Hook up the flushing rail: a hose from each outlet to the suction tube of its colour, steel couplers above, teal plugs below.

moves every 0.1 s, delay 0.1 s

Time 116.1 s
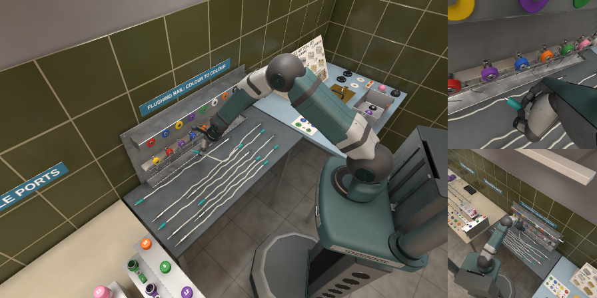C549 R477717427459581458508549587000t518537606i519554608m507544563e544592394

R508491510492517496500
R506492509492517496500
R505493508493516496500
R503494508493516496500
R501496507493517495500
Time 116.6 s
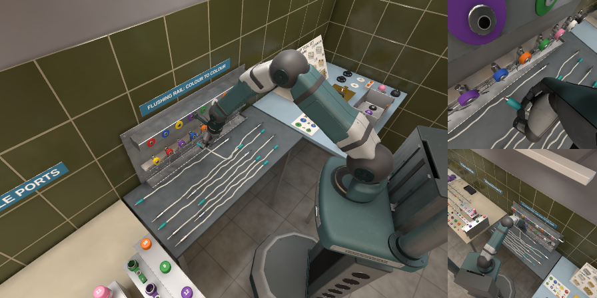C549 R481713432452578460536559572000t518537606i519554608m507544563e546590395

R499497507493516495500
R496498507495512496500
R494499507497507498500
R495500505499503499500
hold
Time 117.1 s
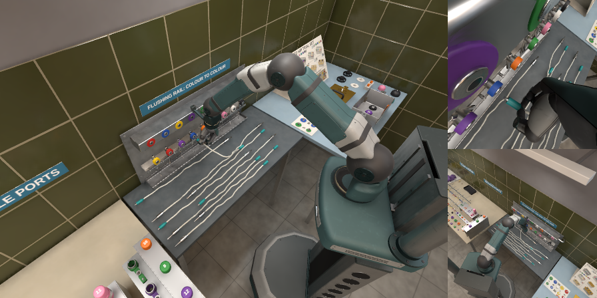C549 R479712435449578464554562557000t518537606i519554608m507544563e545593397

hold
hold
R498500501500504500500
R496500502499507500500
R495501502499507500500
